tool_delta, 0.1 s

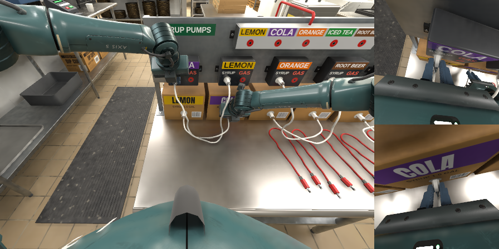R 185 467 514, 1 82 58, 100 0 -1, 16. L -46 294 516, 6 82 57, 100 -6 -1, 16. Base. Head 0 46. Camera 519, 0 72 70, 100 0 0

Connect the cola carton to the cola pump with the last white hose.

R499500499500500500484 L512498507485504490484 B500500500 E500500
